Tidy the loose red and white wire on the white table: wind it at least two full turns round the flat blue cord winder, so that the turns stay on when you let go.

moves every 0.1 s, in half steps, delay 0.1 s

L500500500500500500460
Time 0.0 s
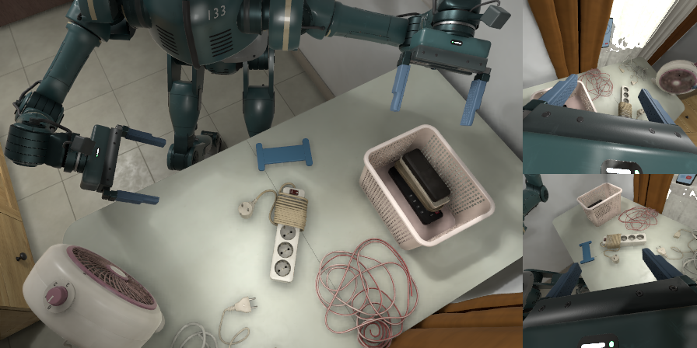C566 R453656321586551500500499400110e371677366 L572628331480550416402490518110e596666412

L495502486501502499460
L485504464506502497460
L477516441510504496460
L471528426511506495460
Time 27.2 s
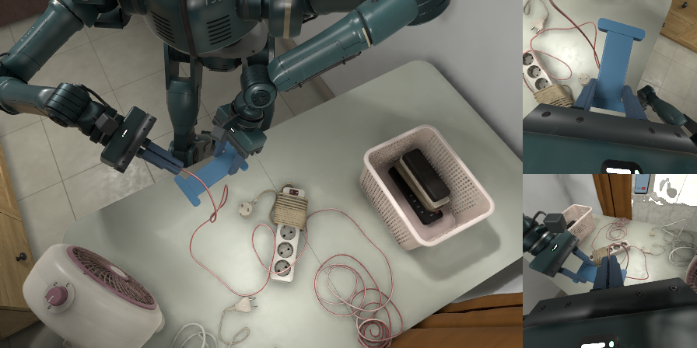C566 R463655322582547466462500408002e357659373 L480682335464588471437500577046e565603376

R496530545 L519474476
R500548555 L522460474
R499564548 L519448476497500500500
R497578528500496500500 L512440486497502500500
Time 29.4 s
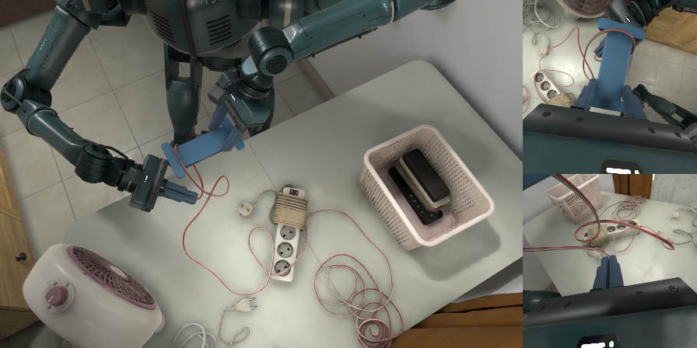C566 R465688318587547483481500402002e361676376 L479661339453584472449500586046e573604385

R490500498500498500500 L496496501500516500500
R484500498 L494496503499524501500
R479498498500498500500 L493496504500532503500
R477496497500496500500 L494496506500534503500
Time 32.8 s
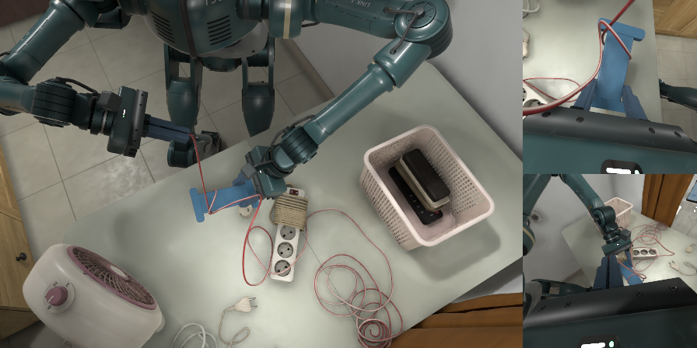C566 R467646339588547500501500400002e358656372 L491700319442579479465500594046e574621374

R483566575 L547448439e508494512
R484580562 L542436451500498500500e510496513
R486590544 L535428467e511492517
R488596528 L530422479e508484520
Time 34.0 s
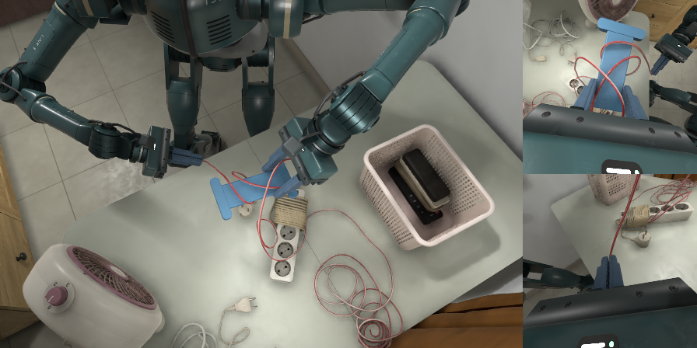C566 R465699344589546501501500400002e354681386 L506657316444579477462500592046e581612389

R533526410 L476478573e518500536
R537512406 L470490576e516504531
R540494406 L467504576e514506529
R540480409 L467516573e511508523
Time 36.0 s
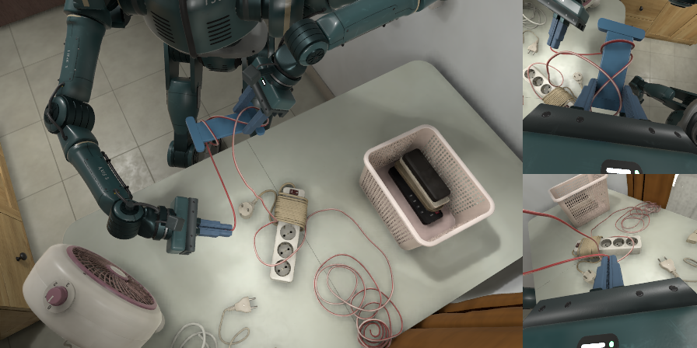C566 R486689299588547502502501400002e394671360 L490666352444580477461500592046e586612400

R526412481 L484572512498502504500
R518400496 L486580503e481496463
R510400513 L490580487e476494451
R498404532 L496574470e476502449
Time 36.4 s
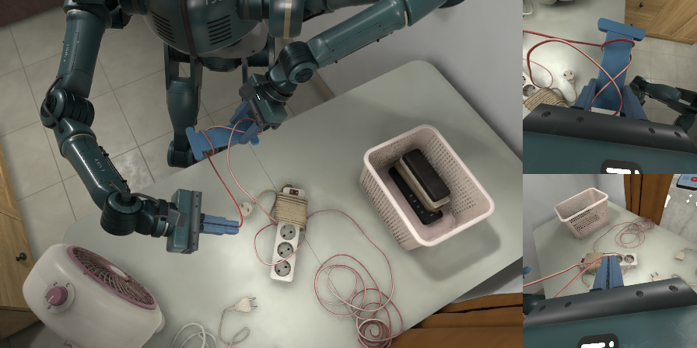C566 R490671298588547501501500400002e397662357 L487681353443579477462500593046e584612395

R486410549 L504568458e477510450
R473424562 L511558445e484518457
R466440571 L518546435
R461458584 L524530427
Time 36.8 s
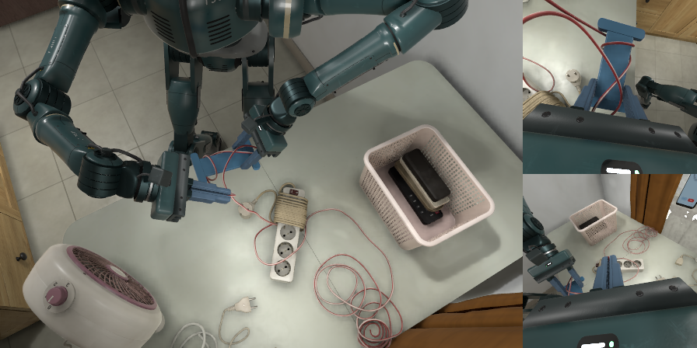C566 R485651312588547500500500400002e384654358 L489696341443579477462500593046e579615382

R458478590 L527512424
R458504592 L530494424
R463526591 L533480427
R468548583 L534462437e507508504
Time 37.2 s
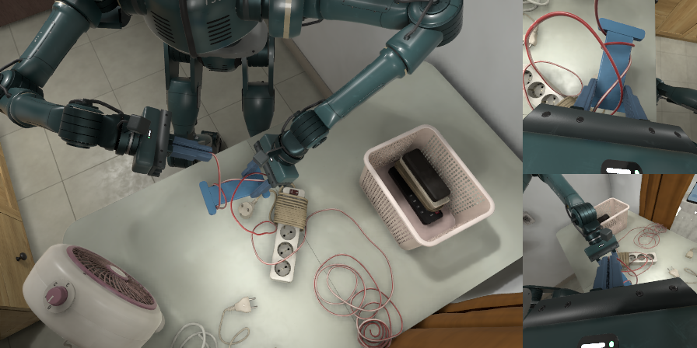C566 R476651332588547500500500400002e368656365 L496696324443579477462500593046e580622380

R473568573500498500500 L534446446e503492509
R479586556 L526432461
R484592535 L522426476
R488578514 L514438492
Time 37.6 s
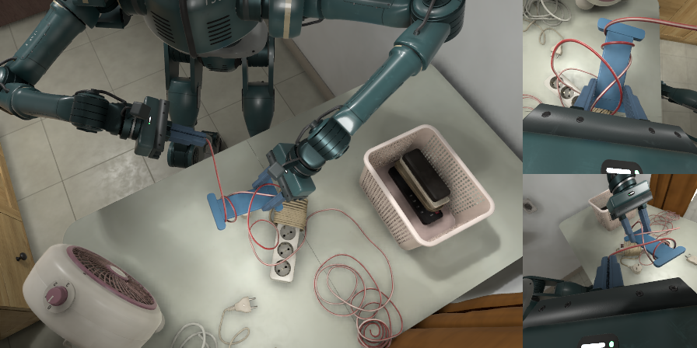C566 R471668344588547500501500400002e358666374 L502682316443579477462500593046e581620383

R493558501 L508456500
R497532497 L504476502
hold
L500500500
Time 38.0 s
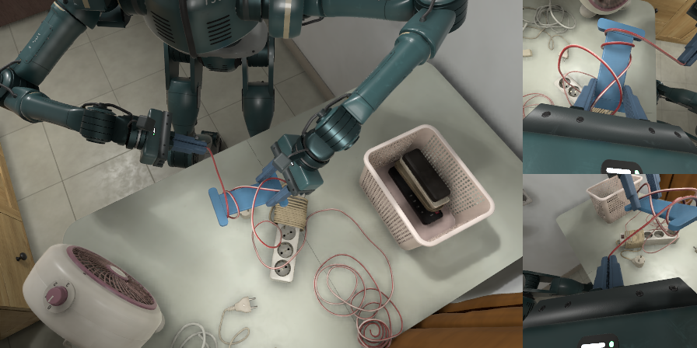C566 R470676344588547501501500400002e357670377 L503676316443579477462500593046e582618385

hold
hold
hold
hold
hold
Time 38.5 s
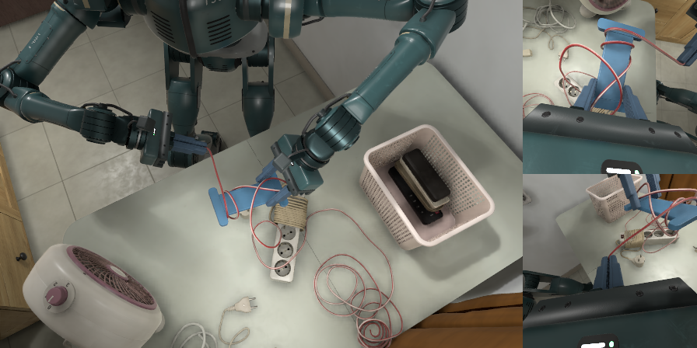C566 R470676344588547501501500400002e357670377 L503676316443579477462500593046e582618385

R500524492 L500480508
R502550479 L500460520
R512564458 L495448541500498500500
R523568434 L487446559
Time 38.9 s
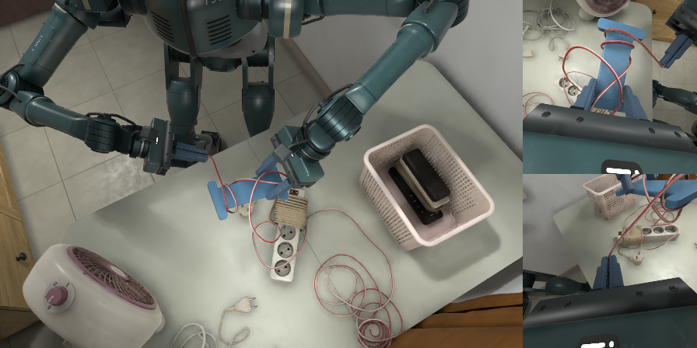C566 R471683340588547501501500400002e358673377 L503671319443579476462500592046e583617387

R532556420 L476470573e518500536
R535540412 L466500580
R527520416 L462536573500500500500
R519504427 L459566561501500499500
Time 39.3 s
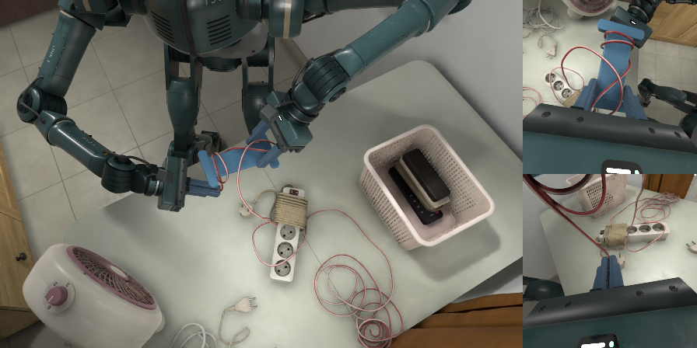C566 R478694320588547501502500400002e374678369 L496669337445580476461501592046e586615395

R510492446 L461588543503500497500
R502484465 L467598526503502497500e466484450
R493480490 L474604514503502497500e455490435
R484480515 L479606504504502496500e444492424
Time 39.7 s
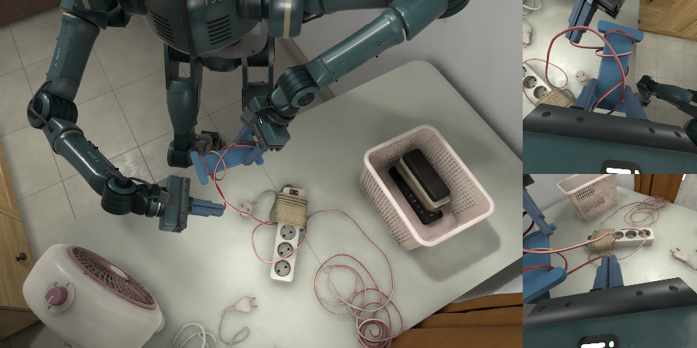C566 R479691312588547501501500400002e379676366 L488689343447582477460501592046e578611385

R469488549 L480604497504502493500e442506419
R456502575 L483596491503500492500e451530425
R450522587 L486576494502500493500
R450540587 L486558500503500494500
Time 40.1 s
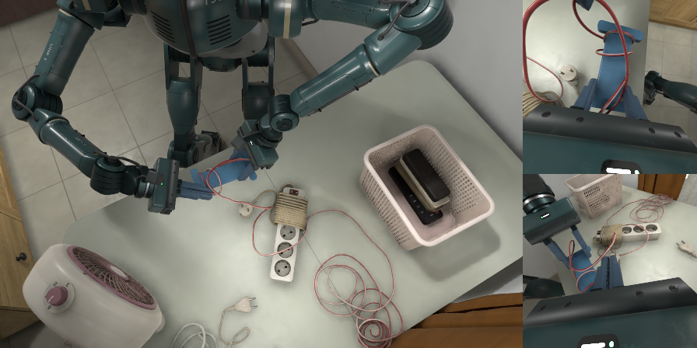C566 R471691324588547500500499400002e369676371 L485708342451585479461500592046e569613372

R451556582 L486548505503500494500
R454564574 L486542508503500494500
R463562557e461514554 L487536510502498496500e481528474
R471556542 L490530510502498496500e472510477
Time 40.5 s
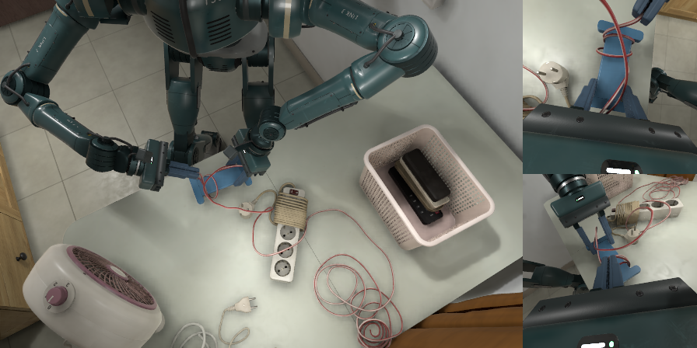C566 R460705342588547500500499400002e353682389 L481719344454587481461500592046e564624363

R478546529 L493522507502500496500e471496481
R485536519 L493518507e466492482
R491522511 L494514506e476494487
R493516507501500501500 L497512503e483496491
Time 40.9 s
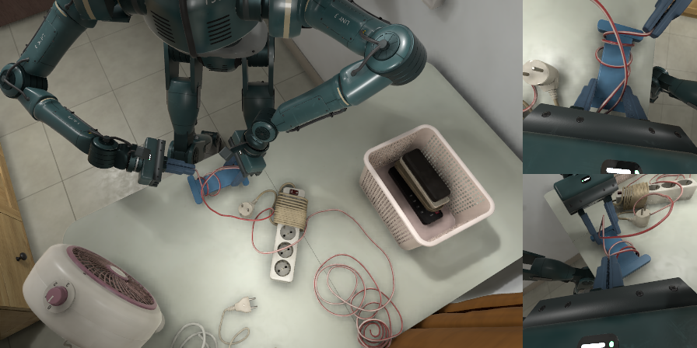C566 R457713347588547500501499400002e350684394 L479723346455587481461500592046e559623360

L499508501502500496500e487496493
Le493496496
R500500500
hold
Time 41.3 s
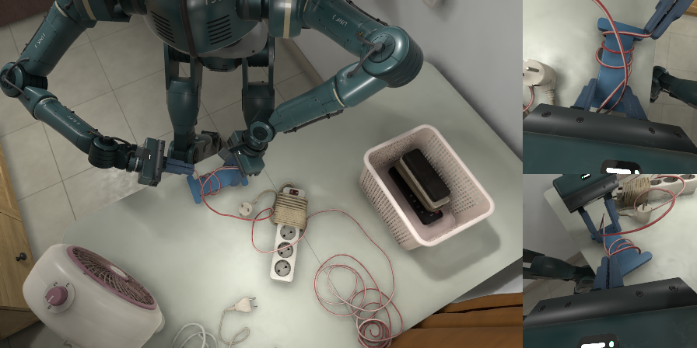C566 R456714347588547500500500400002e350684395 L479723346456588481462500592046e558623359

hold
hold
R498500504
R498500510
R498502513
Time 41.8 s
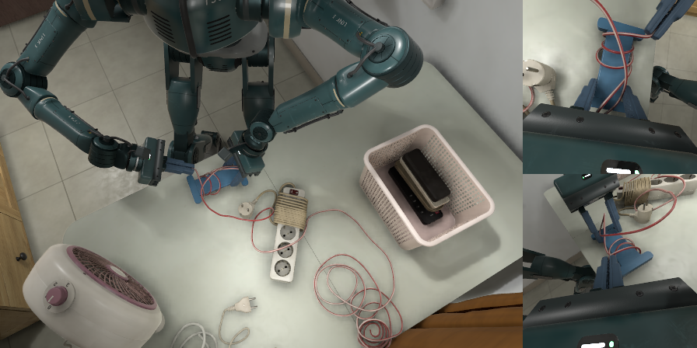C566 R456714348588547500500500400002e349684395 L479724346456588481462500592046e558623359

R498502510
R498500510
R497500511
R497502511
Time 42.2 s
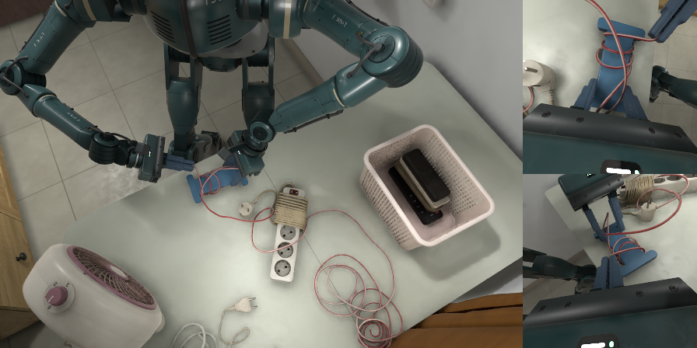C566 R456714350588547500500500400002e348684397 L479724346456588482462500593046e558623359

R498502513
R498502513 L503502497
R498502513
R498500513
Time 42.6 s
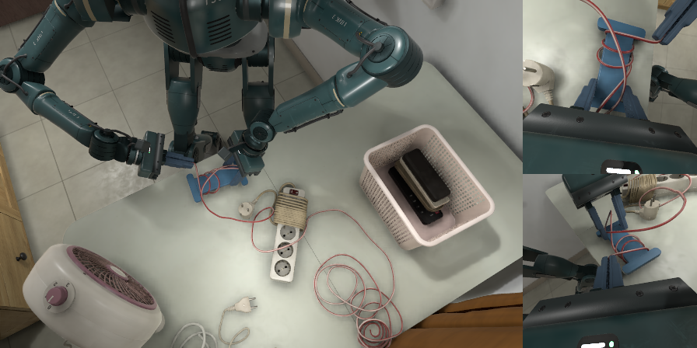C566 R455715352588547500500500400002e347684398 L479724346455588482463500593046e558623359

R497500514
R498502516
R503500497 L500500500500500500500
L501500499500498500500
